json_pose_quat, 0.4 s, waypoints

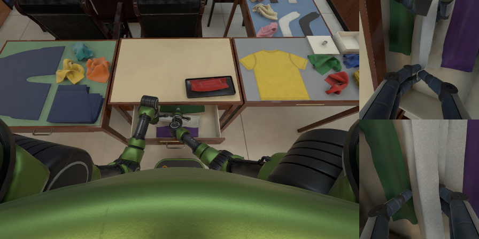R 490 14 671, 40 0 -92, -91 10 -40, 28, tips 0 -23 146, 12 22 147, -12 22 147. L 452 153 751, 38 1 -92, -92 0 -38, 0, tips 0 6 146, 12 -4 148, -12 -3 148. Base. Head 0 69. Camera 89 1 1638, 36 0 -93, 0 -100 0
{"right": {"position": [0.490, 0.014, 0.671], "rotation": [0.152, -0.658, 0.725, -0.137], "gripper": 0.028, "thumb": [0.000, -0.023, 0.146], "index": [0.012, 0.022, 0.147], "middle": [-0.012, 0.022, 0.147]}, "left": {"position": [0.452, 0.153, 0.751], "rotation": [0.141, -0.695, 0.692, -0.136], "gripper": 0.000, "thumb": [0.000, 0.006, 0.146], "index": [0.012, -0.004, 0.148], "middle": [-0.012, -0.003, 0.148]}, "base": [0.000, 0.000, 0.000], "head": [0.000, 1.198]}

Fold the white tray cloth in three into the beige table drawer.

{"right": {"position": [0.488, -0.018, 0.673], "rotation": [0.152, -0.657, 0.725, -0.137]}, "left": {"position": [0.452, 0.152, 0.752], "gripper": 0.001, "thumb": [0.000, -0.009, 0.139], "index": [0.012, 0.008, 0.142], "middle": [-0.012, 0.010, 0.142]}}
